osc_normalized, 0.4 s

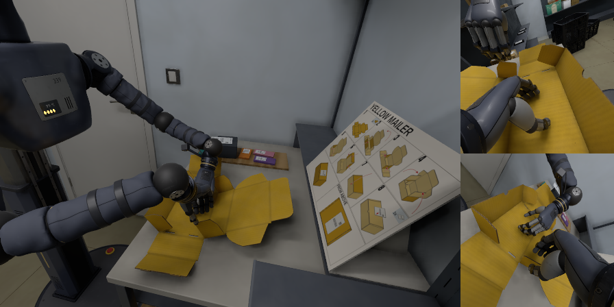R 572 -69 105, 21 3 -98, -14 99 0, 25, tips 15 27 125, 21 67 125, 4 68 126, -12 68 122, -28 70 109. L 503 70 20, -28 -16 -95, -27 96 -8, 60, tips 18 -9 124, 21 -83 126, 4 -84 125, -12 -85 121, -27 -83 111. Base. Camera 746 -518 564, -16 87 -47, 98 21 4

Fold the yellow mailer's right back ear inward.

[0.046, 0.028, -0.225, 0.000, 0.003, 0.023, 0.46, 0.000, 0.000, 0.000, 0.000, 0.000, 0.000, 0.000, 0.000, 0.000, 0.000, 0.000, 0.000, 0.000, 0.000, 0.000, 0.000, 0.000, 0.000, 0.000, 0.000, 0.000, -0.21, 0.000, 0.000, 0.000, 0.000, 0.000, 0.000, 0.000, 0.000, 0.000, 0.000, 0.000, 0.000, 0.000, 0.000, 0.000, 0.000, 0.000, 0.000]
